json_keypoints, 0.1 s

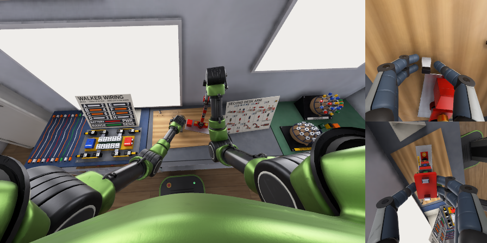R 573 -201 1118, -3 0 -100, -95 30 3, 33, tips 0 -25 145, 12 26 146, -12 26 146. L 567 -30 758, -1 1 -100, 97 -25 -1, 30, tips 0 24 145, 12 -22 147, -12 -23 146. Base. Camera 101 -6 1703, 49 -4 -87, -8 -100 0
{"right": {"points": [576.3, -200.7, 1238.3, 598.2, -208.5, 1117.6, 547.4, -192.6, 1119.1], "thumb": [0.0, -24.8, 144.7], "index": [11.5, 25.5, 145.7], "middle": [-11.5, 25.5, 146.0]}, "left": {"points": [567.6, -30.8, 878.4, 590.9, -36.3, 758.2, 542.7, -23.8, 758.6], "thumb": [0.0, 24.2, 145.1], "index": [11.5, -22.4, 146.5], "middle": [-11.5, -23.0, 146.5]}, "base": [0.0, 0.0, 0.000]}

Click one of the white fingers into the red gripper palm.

{"right": {"points": [576.5, -200.7, 1233.9, 591.3, -206.3, 1113.4, 554.7, -194.8, 1114.5], "thumb": [0.0, 5.1, 132.2], "index": [11.5, -2.6, 134.3], "middle": [-11.5, -2.6, 134.5]}, "left": {"points": [567.3, -31.1, 870.9, 591.1, -36.9, 750.8, 542.6, -24.3, 751.0], "thumb": [0.0, 23.7, 144.5], "index": [11.5, -22.2, 146.4], "middle": [-11.5, -23.3, 146.4]}, "base": [0.0, 0.1, 0.000]}
